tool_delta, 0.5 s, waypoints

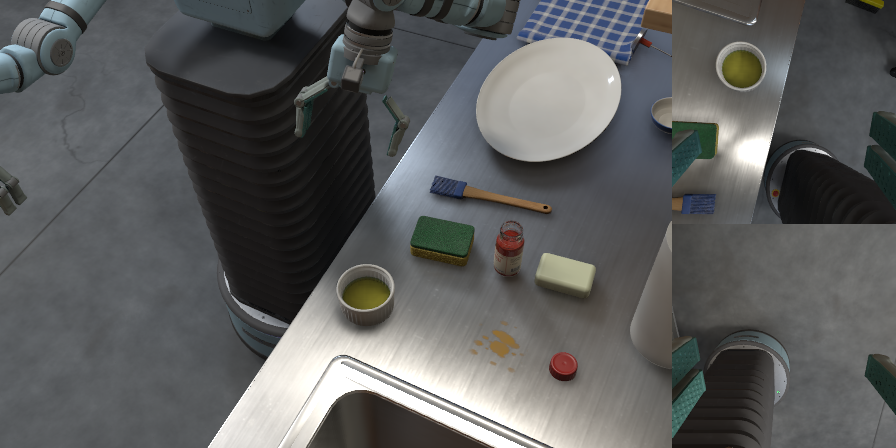R -707 953 894, 0 100 0, -87 0 49, 120. L -60 777 784, -26 92 -29, -95 -18 26, 120. Camera 1027, -8 77 63, 100 10 0

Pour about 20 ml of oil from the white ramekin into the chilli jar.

R500500550 L483490547499501500500
